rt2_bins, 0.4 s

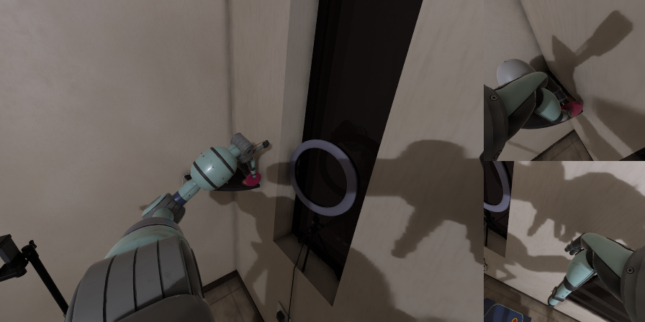R 384 21 195, 0 0 -100, 100 0 0, 96, tips 15 -12 123, 21 106 124, 4 106 125, -13 107 122. L 453 655 69, 34 -3 -94, -22 -97 -5, 8, tips 15 -33 125, 21 -56 126, 4 -55 126, -12 -54 122. Camera 92 81 392, 44 82 -36, 88 -47 -1

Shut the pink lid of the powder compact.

0 128 128 128 128 128 128 0 128 128 128 128 128 128 128 128 128 128 128 128 129 141 128 71 135 128 255 130 112 123 127 136 125 128 128 126 128 131 128
